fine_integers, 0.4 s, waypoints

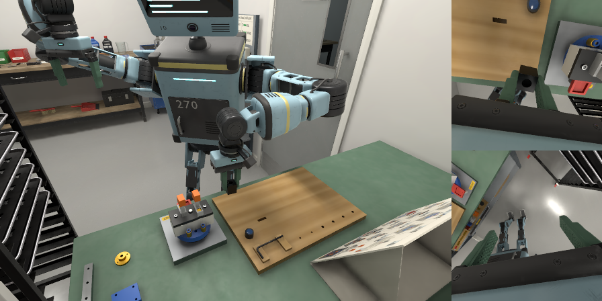R 410 -257 410, 0 0 -100, 0 -100 0, 110. L 452 201 128, 0 0 -100, 53 -85 0, 30. Base. Camera 1008 296 603, -83 -16 -53, -19 98 0
40998,-25710,40956,-31413,-2,-35,11000,45194,20076,12834,30208,8620,-61,2960,0,0,0

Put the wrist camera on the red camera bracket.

40971,-25721,40983,-31404,-3,-42,11000,49899,7859,13469,29871,9403,-3,24,2,1,0
